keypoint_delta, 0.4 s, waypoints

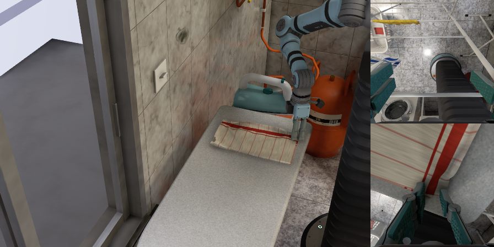R 389 1107 1441, 1 100 0, -5 0 100, 26. L 726 716 841, 0 100 0, -93 0 38, 120. Camera 2008, -1 59 81, 100 2 0

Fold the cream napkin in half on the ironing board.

R500505503500498495500500495 L500500500
